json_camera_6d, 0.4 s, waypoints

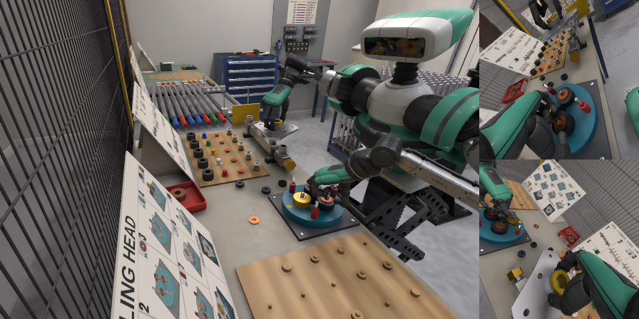R 129 -123 899, -1 88 48, -70 33 -63, 39, tips 15 19 124, 23 73 125, 6 73 125, -10 43 55, -22 42 51. L 235 113 694, -1 88 48, 75 33 -57, 24, tips 17 -20 107, 17 -74 108, 7 -43 74, -10 -40 64, -22 -40 58. Base. Camera 480, 1 -88 -48
{"right": {"position": [0.129, -0.123, 0.899], "rotation": [0.709, 0.345, -0.615, -0.705, 0.329, -0.628], "gripper": 0.039, "thumb": [0.015, 0.019, 0.124], "index": [0.023, 0.073, 0.125], "middle": [0.006, 0.073, 0.125], "ring": [-0.010, 0.043, 0.055], "little": [-0.022, 0.042, 0.051]}, "left": {"position": [0.235, 0.113, 0.694], "rotation": [0.658, -0.356, 0.663, 0.753, 0.325, -0.572], "gripper": 0.024, "thumb": [0.017, -0.020, 0.107], "index": [0.017, -0.074, 0.108], "middle": [0.007, -0.043, 0.074], "ring": [-0.010, -0.040, 0.064], "little": [-0.022, -0.040, 0.058]}, "base": [0.000, 0.000, 0.000]}

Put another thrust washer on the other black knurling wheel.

{"right": {"position": [0.129, -0.124, 0.899], "rotation": [0.709, 0.345, -0.615, -0.705, 0.329, -0.628], "gripper": 0.024, "thumb": [0.017, 0.052, 0.113], "index": [0.022, 0.056, 0.121], "middle": [0.005, 0.057, 0.120], "ring": [-0.010, 0.044, 0.055], "little": [-0.022, 0.042, 0.051]}, "left": {"position": [0.236, 0.101, 0.687], "rotation": [0.658, -0.356, 0.664, 0.753, 0.326, -0.572], "gripper": 0.024, "thumb": [0.017, -0.020, 0.107], "index": [0.017, -0.073, 0.108], "middle": [0.007, -0.043, 0.074], "ring": [-0.010, -0.040, 0.066], "little": [-0.021, -0.039, 0.060]}, "base": [0.000, 0.000, 0.000]}
